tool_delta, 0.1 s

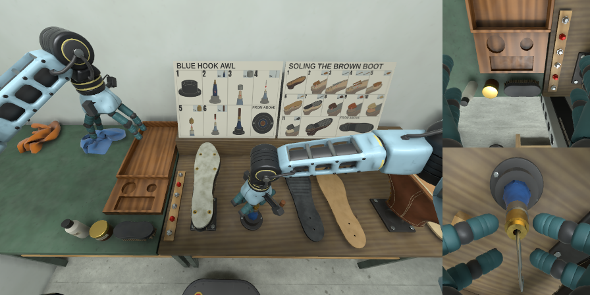R 99 532 232, 0 100 0, -84 0 -55, 25, tips 19 -21 109, 19 21 109, -19 20 109, -19 -20 109. L -304 340 370, 0 100 0, 100 0 -2, 112, tips 19 66 131, 19 -66 131, -19 -66 131, -19 66 131. Base. Camera 627, 0 74 67, 100 0 0

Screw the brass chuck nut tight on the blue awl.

R503511499500500425499t500500500i500500500m500501501r500500500 L500500500500500500500 B500500500
